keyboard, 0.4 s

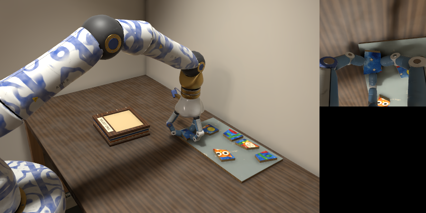R 99 584 909, 0 100 2, 100 0 0, 35, tips 0 -27 132, 22 13 132, -21 13 132. Base. Camera 596, 1 46 89, 100 -1 0

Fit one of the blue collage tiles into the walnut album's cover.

> r8 x16
